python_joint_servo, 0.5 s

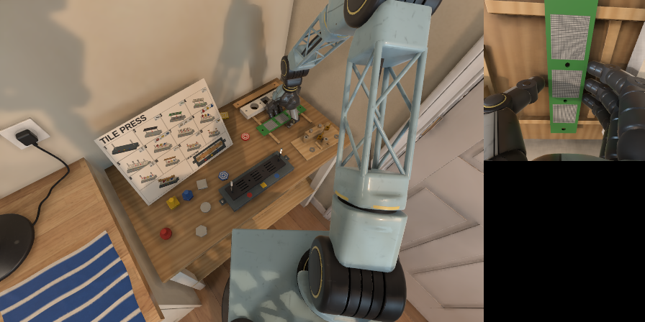R joints 6 47 12 100 -15 33 -23, 745 35 823, 2 1 -100, 79 61 2, 63, tips 0 -44 175, 30 42 178, 0 43 178, -30 43 178. Torso joints 510. Base. Head 1 59. Camera 8 205 1646, 52 1 -85, 2 -100 0
arm.servo_j([0.101, 0.825, 0.201, 1.747, -0.257, 0.578, -0.401])
arm.gripper.move(0.063)
arm.move_thumb(0.000, -0.044, 0.175)
arm.move_index(0.030, 0.042, 0.178)
arm.move_middle(0.000, 0.043, 0.178)
arm.move_ring(-0.030, 0.043, 0.178)
torso.move(0.510)
base.move(0.000, 0.000, 0.000)
head.move(0.023, 1.024)

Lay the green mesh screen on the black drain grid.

arm.servo_j([0.103, 0.828, 0.202, 1.747, -0.257, 0.573, -0.402])
arm.gripper.move(0.043)
arm.move_thumb(0.000, -0.041, 0.175)
arm.move_index(0.030, 0.036, 0.178)
arm.move_middle(0.000, 0.037, 0.178)
arm.move_ring(-0.030, 0.037, 0.178)
